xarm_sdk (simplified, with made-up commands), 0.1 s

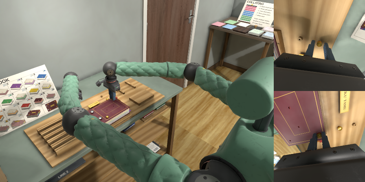R 911 -76 895, 0 0 -100, 100 1 0, 16. L 1064 105 837, 0 0 -100, 100 0 0, 30. Base. Camera -32 616 1733, 60 -57 -56, -70 -72 -1
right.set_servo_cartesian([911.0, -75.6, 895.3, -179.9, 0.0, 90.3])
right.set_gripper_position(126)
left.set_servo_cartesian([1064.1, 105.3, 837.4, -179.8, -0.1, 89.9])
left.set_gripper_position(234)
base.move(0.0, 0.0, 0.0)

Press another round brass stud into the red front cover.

right.set_servo_cartesian([910.5, -75.5, 891.1, -180.0, -0.1, 90.3])
right.set_gripper_position(0)
left.set_servo_cartesian([1064.0, 105.6, 838.1, -179.8, 0.0, 90.0])
left.set_gripper_position(2)
base.move(0.0, 0.1, 0.0)
